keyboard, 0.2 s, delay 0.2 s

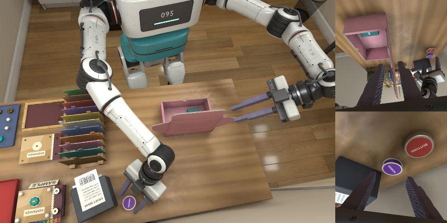R -91 740 -18, -40 81 -43, 73 0 -68, 65. L 265 578 253, -74 67 -7, 12 3 -99, 30. Base. Camera 791, 5 91 40, 100 -6 0

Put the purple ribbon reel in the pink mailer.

R> a2 f11 s2
